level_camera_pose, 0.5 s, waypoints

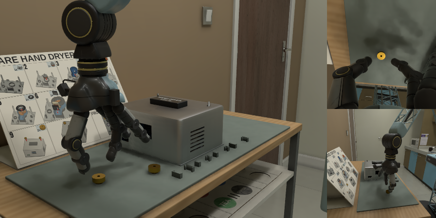R -142 271 690, 0 100 0, 58 0 81, 53, tips 0 -39 176, 30 124 157, 0 37 178, -30 125 157. Camera 339, 0 24 97, 100 1 0
R465568422500600500558500581053t500500500i500500500m500500500r500500500

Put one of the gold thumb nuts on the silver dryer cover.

R464573422500600500558500581042t500505500m500494500
